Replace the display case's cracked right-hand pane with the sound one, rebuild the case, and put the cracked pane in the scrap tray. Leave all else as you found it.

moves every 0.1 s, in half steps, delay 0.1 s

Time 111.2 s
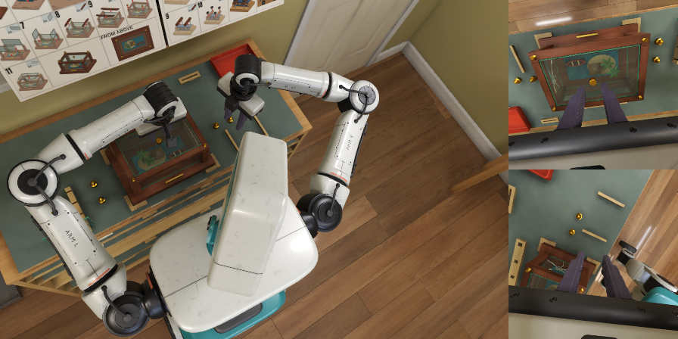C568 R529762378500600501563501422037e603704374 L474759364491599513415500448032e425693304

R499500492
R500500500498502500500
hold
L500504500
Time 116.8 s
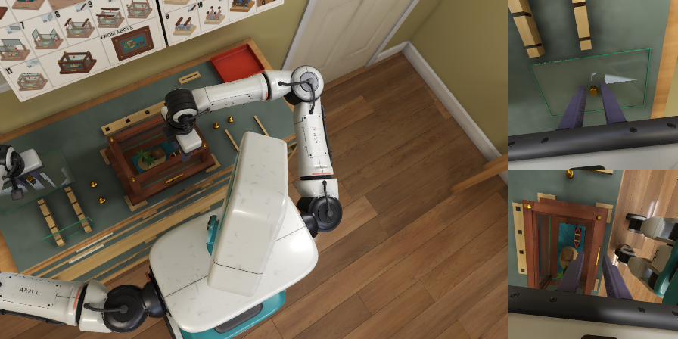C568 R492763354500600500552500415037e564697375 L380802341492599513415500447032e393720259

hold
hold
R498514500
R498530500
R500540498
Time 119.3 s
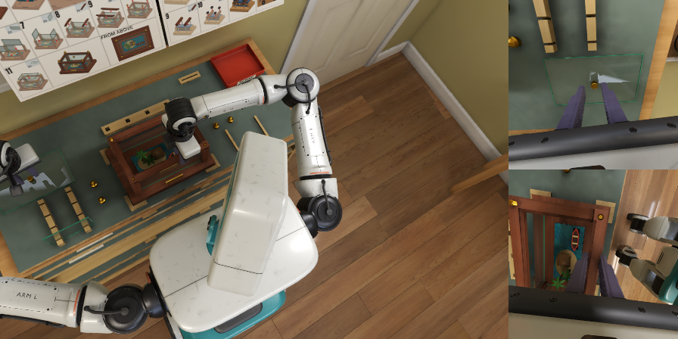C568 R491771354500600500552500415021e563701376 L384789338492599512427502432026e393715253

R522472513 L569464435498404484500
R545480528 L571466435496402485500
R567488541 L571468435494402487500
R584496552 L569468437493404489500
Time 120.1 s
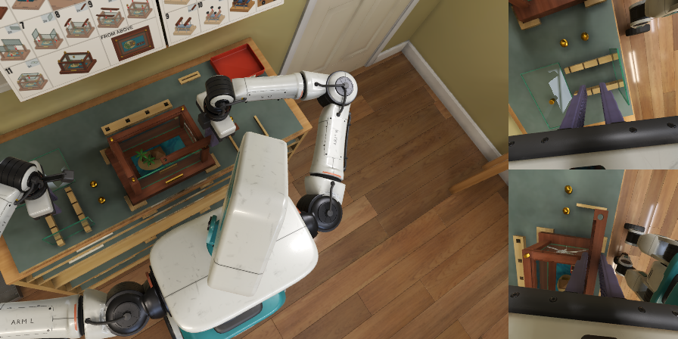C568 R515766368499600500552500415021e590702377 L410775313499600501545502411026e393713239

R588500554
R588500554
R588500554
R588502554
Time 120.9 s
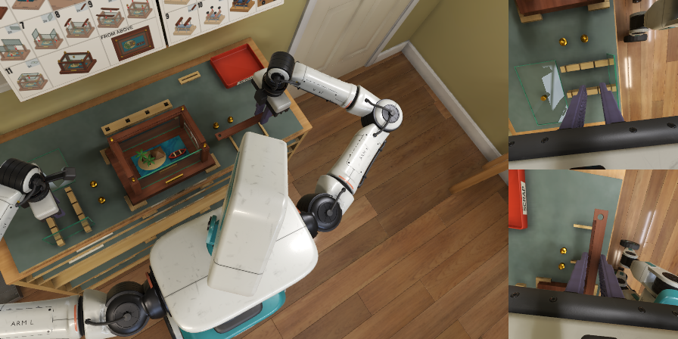C568 R553770391500600499552500415021e623712365 L411774312500600500551500414026e393713239

R504602503e506526499 L500502500
R500602500e500524502
R498586500e497522504
R498566500
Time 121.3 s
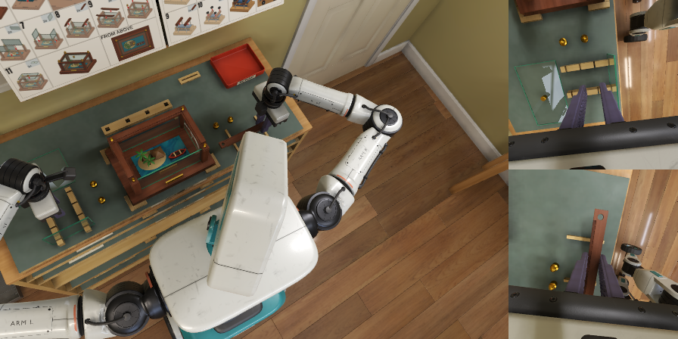C568 R555791392500600499552499415021e624717364 L412774312500600500551500414026e393713239

R500542500
R500524500
hold
R500502500500500500515
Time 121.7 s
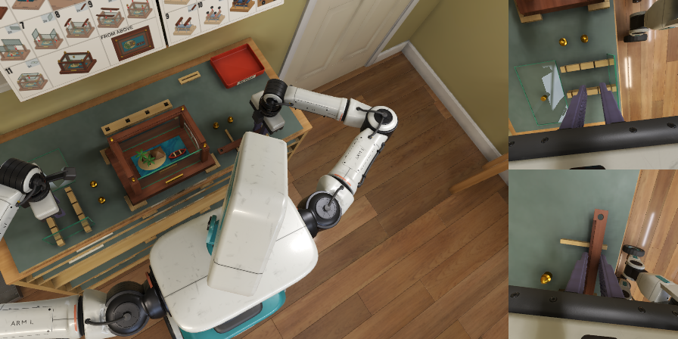C568 R555802392500600500552500415021e624720365 L412774312500600500551500414026e393713239

hold
hold
hold
hold
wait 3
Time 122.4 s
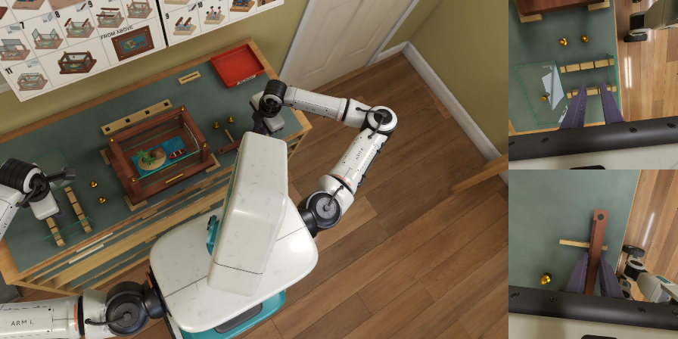C568 R555802392500600500552500415030e624720365 L412774312500600500551500414026e393713239

hold
hold
R500468500
R500434500
R500412500
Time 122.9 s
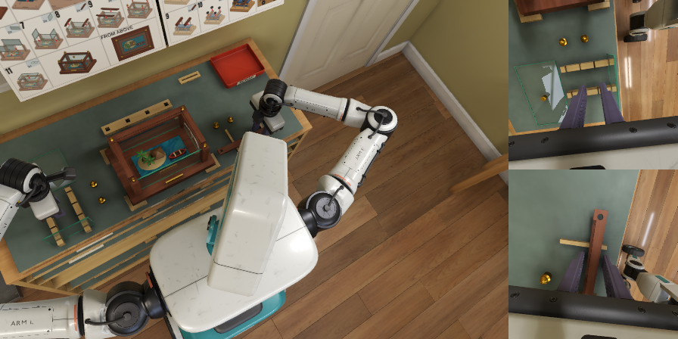C568 R555797392500600500552500415036e625719364 L412774312500600500551500414026e393713239

R500404500
R500400500
R496402499e494466501
R474412497
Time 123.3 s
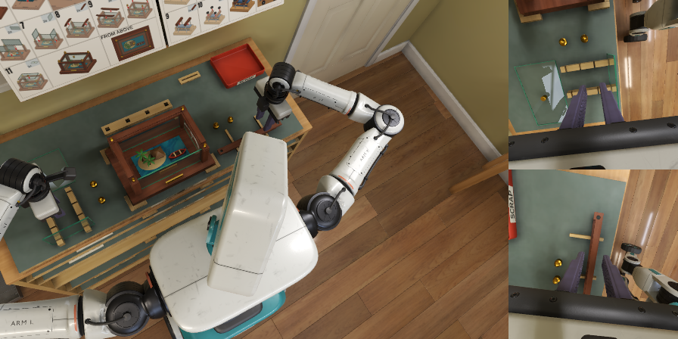C568 R555779392500600500552500415036e625715364 L412774312500600500551500414026e393713239

R450426495
R424456492
R407484489
R401500489
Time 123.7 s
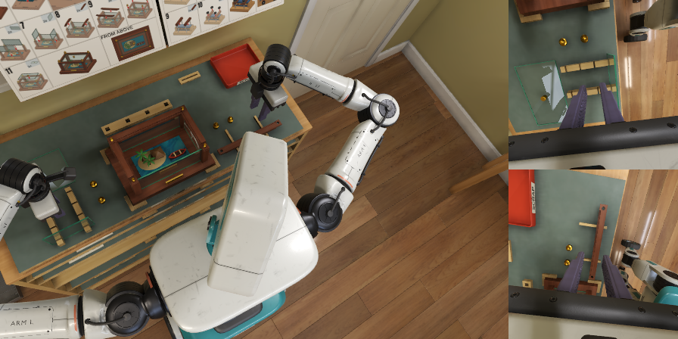C568 R542763391500600500552500415036e611706371 L412774312500600500551500414026e393713239

R399500488
R399500488e412478523
R401502489e413482517
R400500491
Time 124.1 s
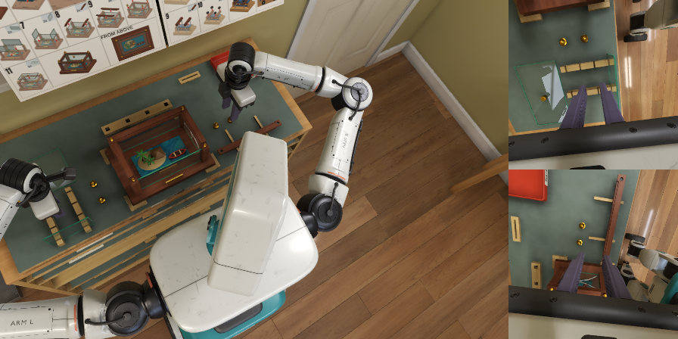C568 R520763388501600499552499415036e591702377 L412774312500600500551500414026e393713239

R400500491
R399500488
R399500488
R399500488
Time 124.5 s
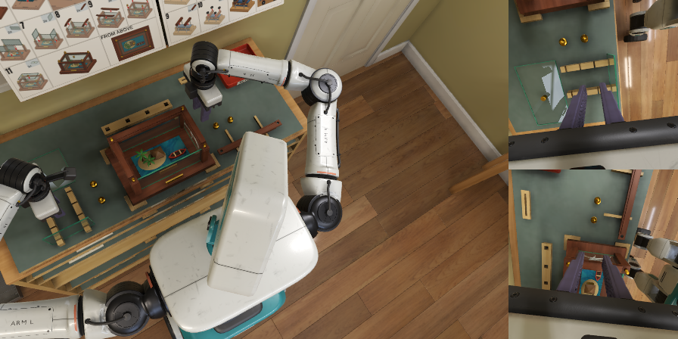C568 R501763386501600499552499415036e575702378 L412774312500600500551500414026e393713239

R401500489
R407500489
R416500493
R450500495
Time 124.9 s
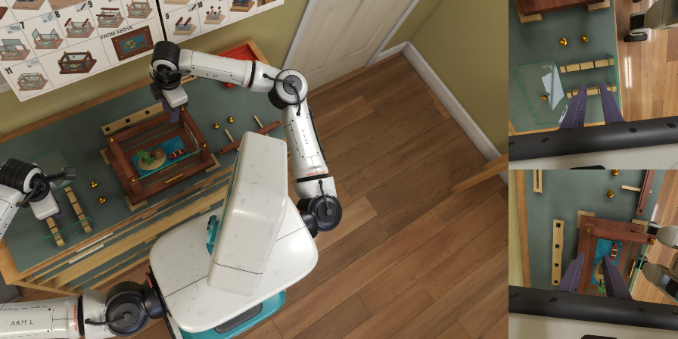C568 R479763384501600499552499415036e553702373 L411774312500600500551500414026e393713239

R484500500
hold
hold
hold
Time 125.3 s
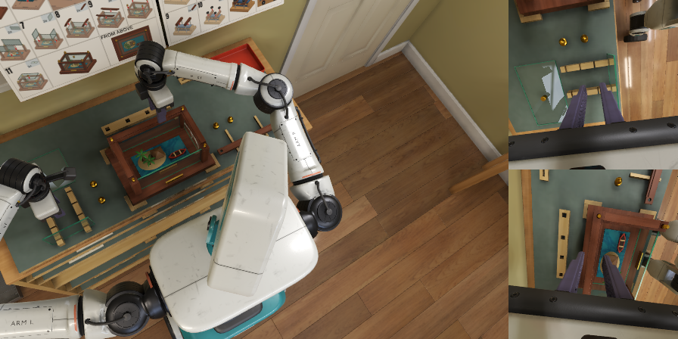C568 R473763383500600500552499415036e546702371 L412774312500600500551500414026e393713239

hold
R500516500
R500530500
R500540500
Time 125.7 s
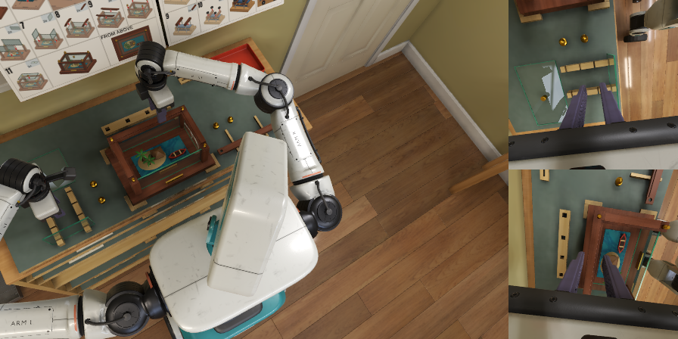C568 R473765383500600500552500415036e547704372 L412774312500600500551500414026e393713239

R502540500
R500538500
R500532500
R500518500
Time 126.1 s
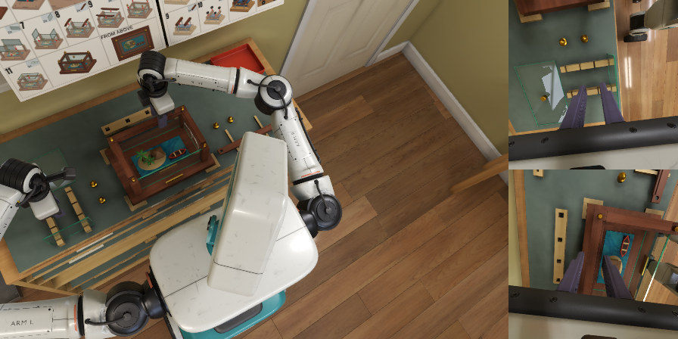C568 R473773383500600500552500415036e547708373 L412774312500600500551500414026e393713239

hold
hold
R500500500500500500464
hold
hold
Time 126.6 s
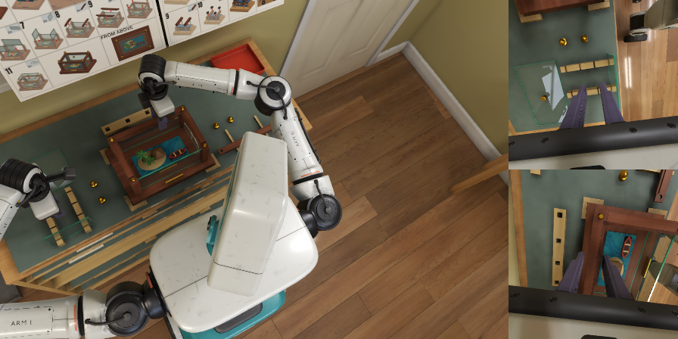C568 R473775383500600500552500415036e547708373 L412774312500600500551500414026e393713239

hold
hold
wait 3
R500496500
R500490500
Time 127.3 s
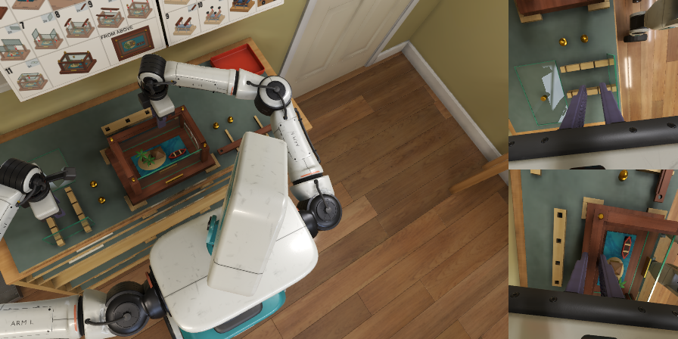C568 R473775384500600500552500415021e547708373 L412774312500600500551500414026e393713239

R500484500
R500482500
R498474500
R504468501
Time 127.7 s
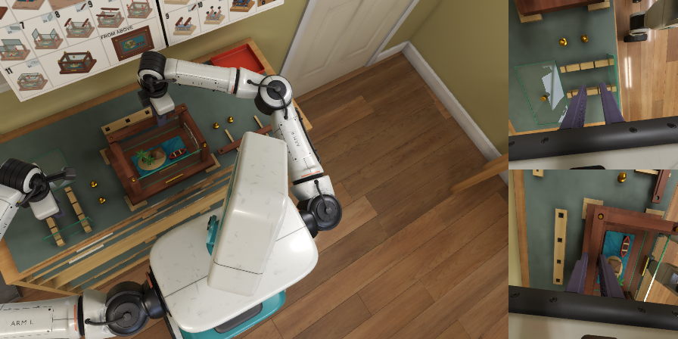C568 R473771383500600500552500415021e547707373 L412774312500600500551500414026e393713239

R527472506
R555480513
R582488521
R598496525
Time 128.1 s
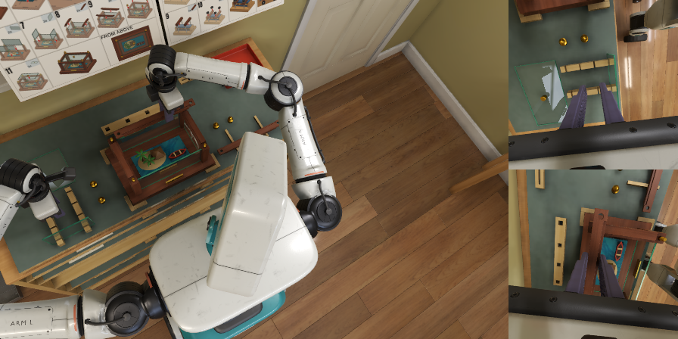C568 R481766385500600500552500415021e553704374 L411774312500600500551500414026e393713239

R603500526
R605500526
R605500526
R605500526
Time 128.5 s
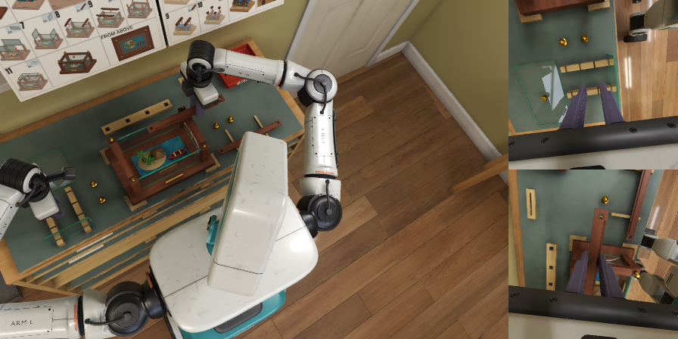C568 R507766392499600500552500415021e581704378 L412774312500600500551500414026e393713239

R603500526
R603500526e591504484
R603500526e588502477
R603502526
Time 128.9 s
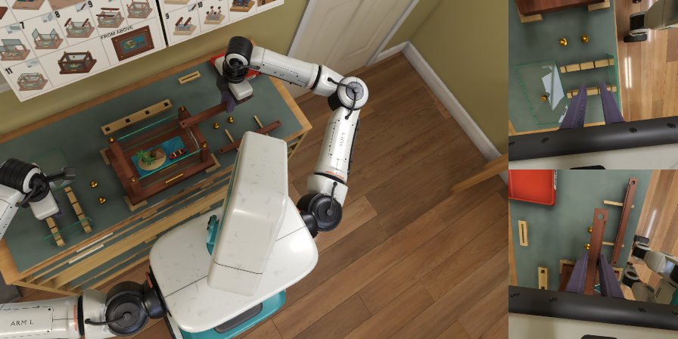C568 R530766397500600500552500415021e601706375 L412774312500600500551500414026e393713239

R600512525
R592530522
R561562514
R525590507
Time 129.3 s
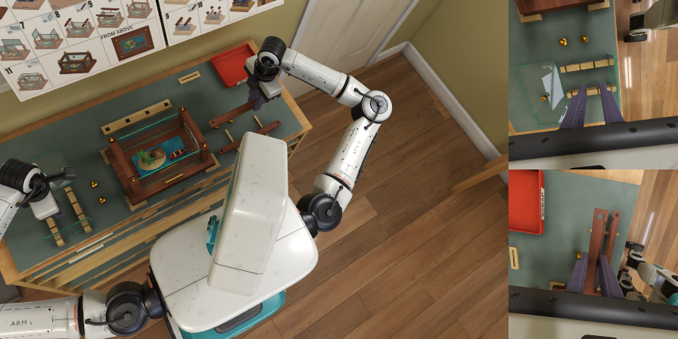C568 R548773402500600500552500415021e616711369 L412774312500600500551500414026e393713239

R506604503
R500604500
R500590500
R500572500e496516503
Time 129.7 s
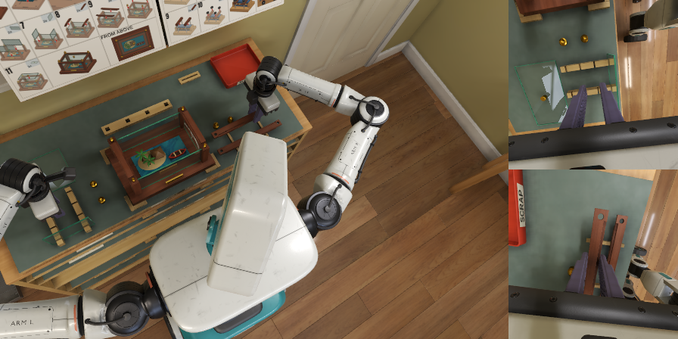C568 R549793402501600499552499415021e616717370 L412774312500600500551500414026e393713239

R500546500
R500524500
R500510500
R500506500502500498515
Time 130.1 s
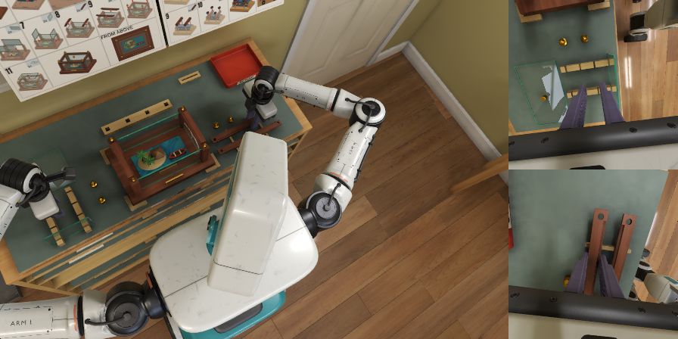C568 R549802402499600499552500415021e616720370 L412774312500600500551500414026e393713239

hold
hold
R500502500500500498500
R500500500
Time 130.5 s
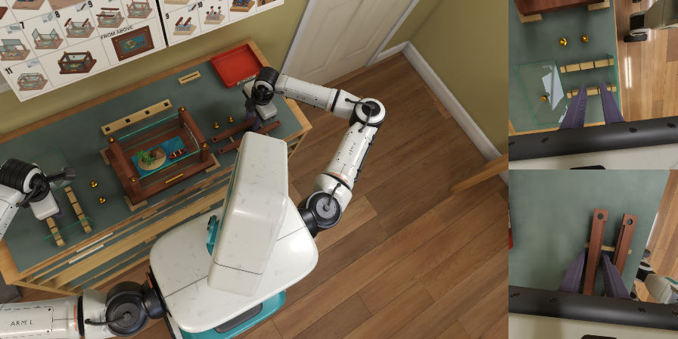C568 R549802402500600500553500415036e616720370 L412774312500600500551500414026e393713239

hold
hold
hold
R500470500500486500500
R500436500500470500500
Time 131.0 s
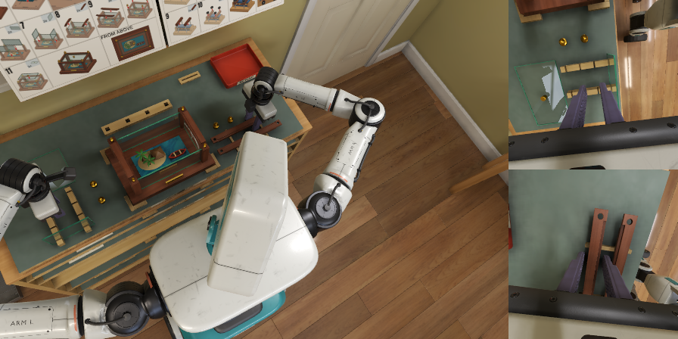C568 R549800402500600500556500417036e616719370 L412774312500600500551500414026e393713239

R500414500500462500500
R500406500500456500500
R500404500500454500500
R498404498500454500500
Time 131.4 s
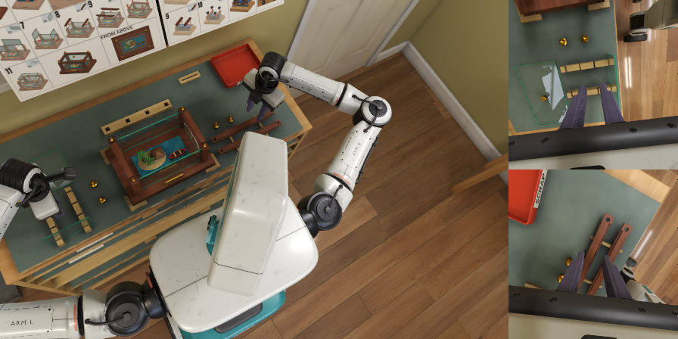C568 R549782402500600500577500436036e617715369 L412774312500600500551500414026e393713239

R487408492500450500500
R470418486500444498500e470464510
R445446474498446498500e455466516
R424474466498448500500
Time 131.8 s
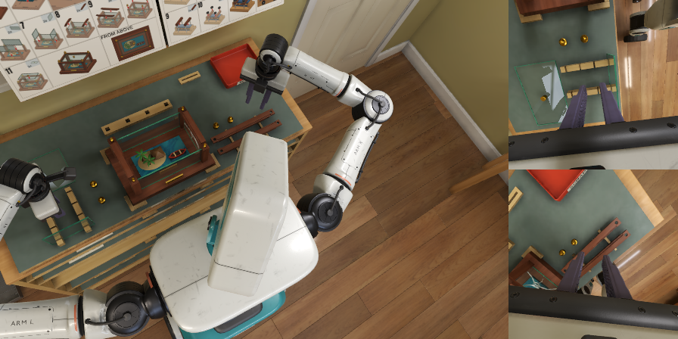C568 R542762399500600500597500475036e611707371 L412774312500600500551500414026e393713239

R415494460500450500500
R411500458500454500500
R411500458500456500500
R411500460500454500500
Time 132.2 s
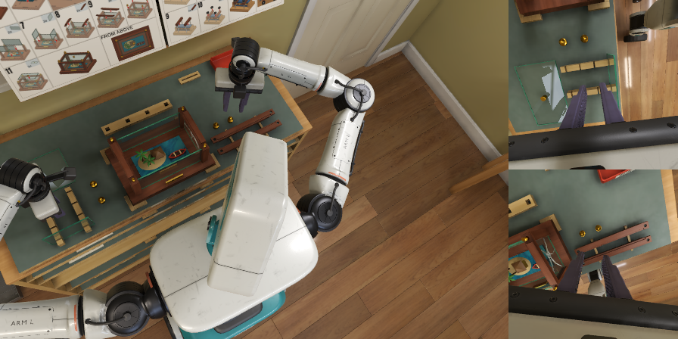C568 R523762390501600500599499511036e596704376 L412774312500600500551500414026e393713239

R411500460500454502500
R413502460500456502500
R420502461500458502500
R432500467500464502500e437494500
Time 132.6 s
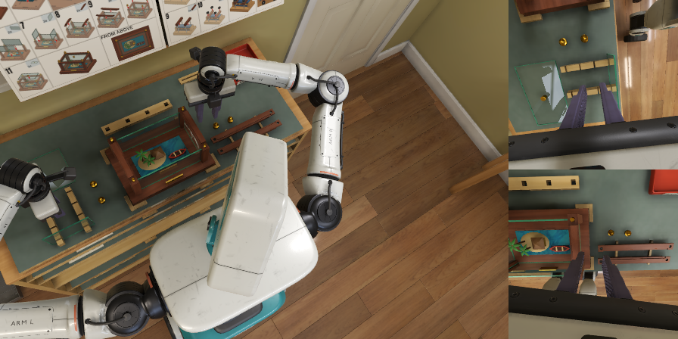C568 R506762382501600500591499541036e583704378 L412774312500600500551500414026e393713239

R460500483500480500500e464492497
R487500494500494500500
hold
hold
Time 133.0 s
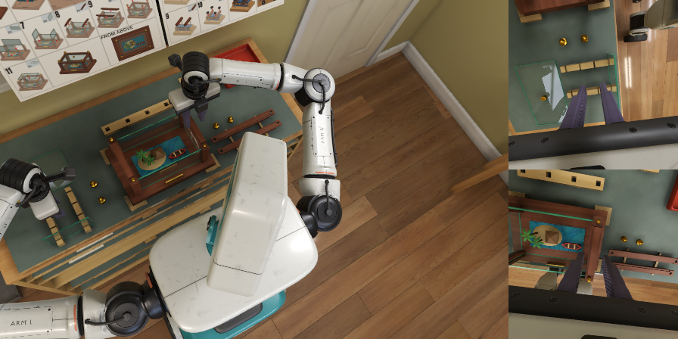C568 R499762379501600500585499552036e573703378 L412774312500600500551500414026e393713239

R502514500
R502530500
R502540502
R500542502
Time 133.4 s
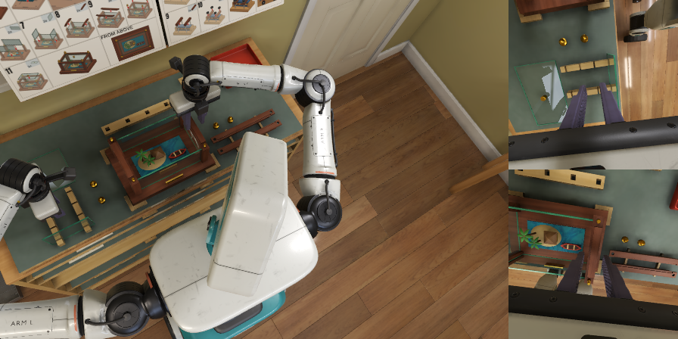C568 R499767379500600500585500552036e574705378 L412774312500600500551500414026e393713239

R500538500
R500530500
R500518500
hold
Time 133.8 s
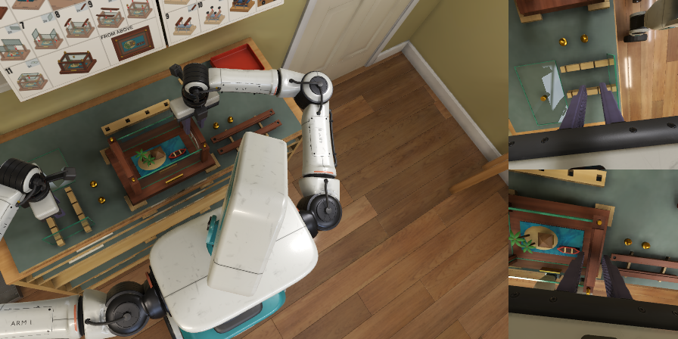C568 R499773379500600500585500552036e574708379 L412774312500600500551500414026e393713239

hold
R500498500500500502464
hold
R500500500500500500500
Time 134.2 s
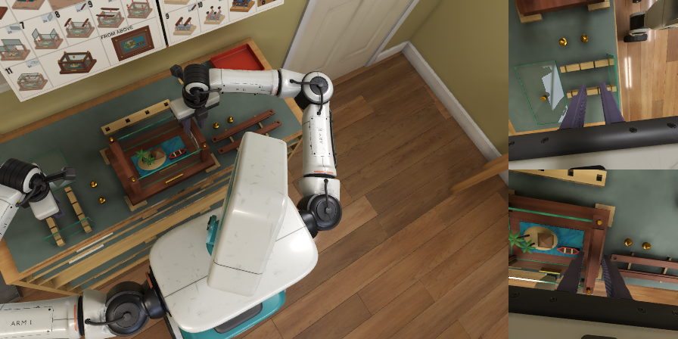C568 R499774379500600500585500552036e574708379 L412774312500600500551500414026e393713239

hold
hold
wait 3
R500496500
R500492500
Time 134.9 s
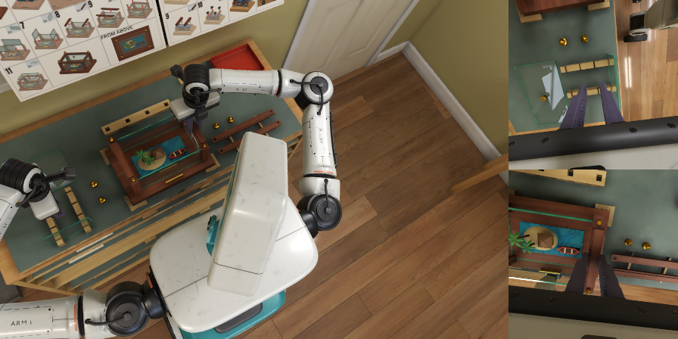C568 R499774379500600500585500552021e574708379 L412774312500600500551500414026e393713239

R500486500
R500480500
R500472500
R501468504500504500500
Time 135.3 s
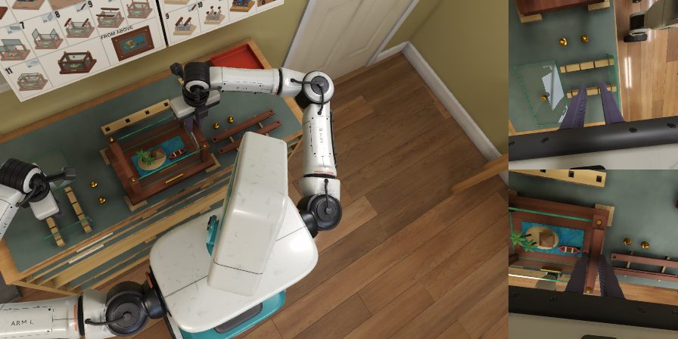C568 R499770379500600500585500552021e574706379 L412774312500600500551500414026e393713239

R511472520500526500500
R525480538500554500500
R539490558500578500500
R549498573500592500500
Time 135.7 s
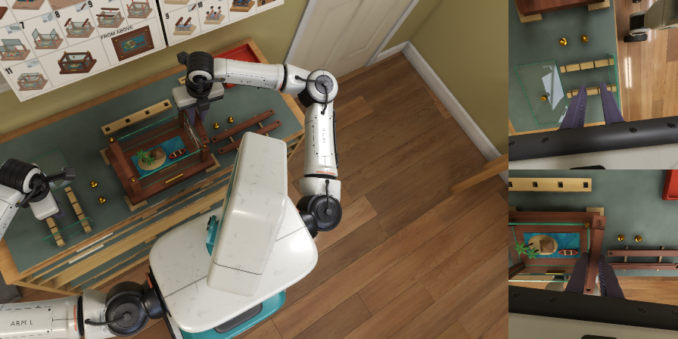C568 R503764385500600500597500526021e579704378 L412774312500600500551500414026e393713239

R552500582500598500500
R552500582500598498500e531494496
R552502580500598498500e523494497
R548508577502596500500e520500499
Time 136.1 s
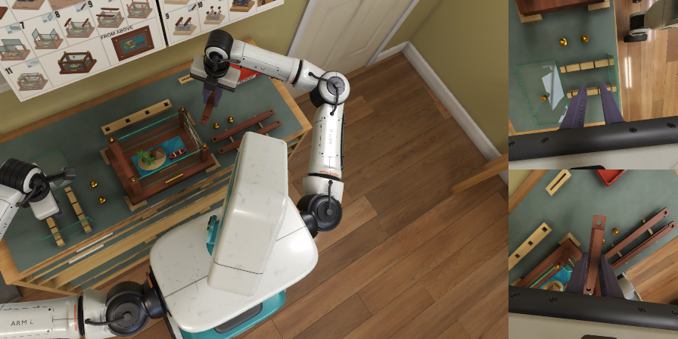C568 R513765400500600499593500462021e584704378 L412774312500600500551500414026e393713239

R540536564502578500500
R530566546500556500500
R515588524500530498500
R503596506
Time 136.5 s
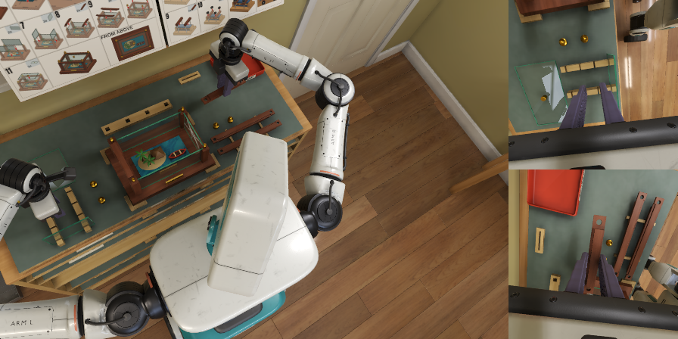C568 R522775415500600499553500415021e588709379 L412774312500600500551500414026e393713239

R500598498
R500596498
R500582500
R498562500
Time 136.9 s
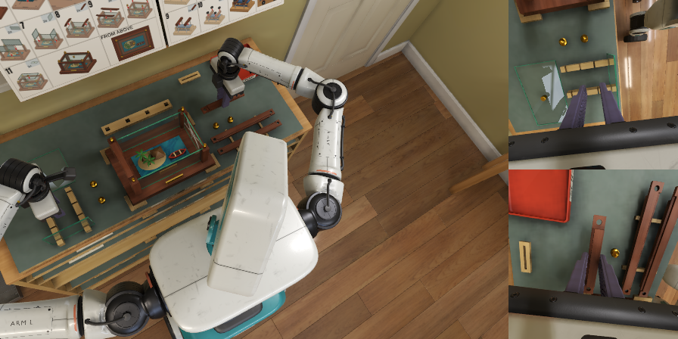C568 R523796415501600500552499415021e587718380 L412774312500600500551500414026e393713239

R498538500
R500522500
hold
R500502500500500502515
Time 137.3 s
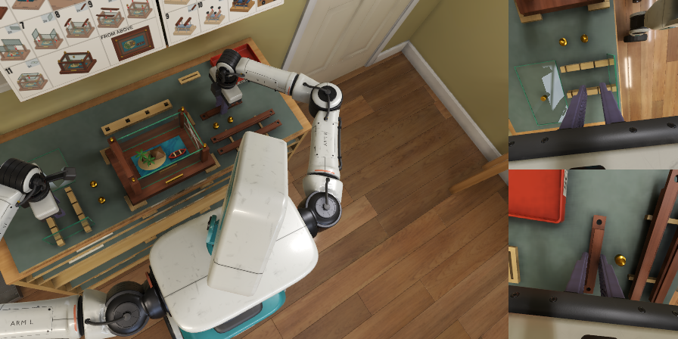C568 R522804415500600500552500415021e587721380 L412774312500600500551500414026e393713239

hold
R500500500500500500500
hold
hold
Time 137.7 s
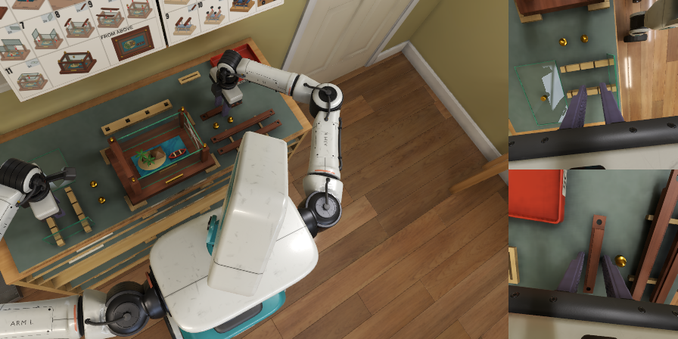C568 R522804415500600500552500415036e587721380 L412774312500600500551500414026e393713239

hold
R500468500
R500436500
R500414500
R500406498e501452496
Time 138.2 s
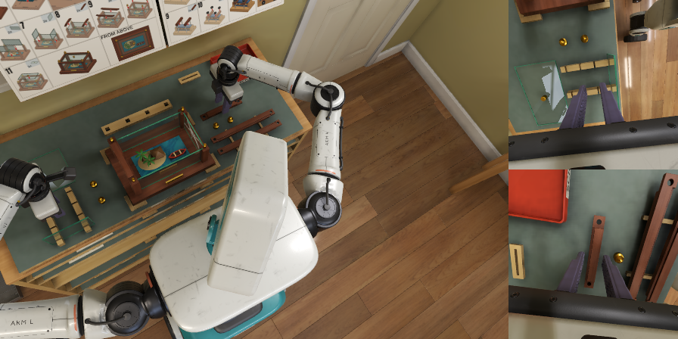C568 R522795415500600500552500415036e588716379 L412774312500600500551500414026e393713239

R500402500
R498404498500498500490
R490410485500482500500
R480420467500460498500
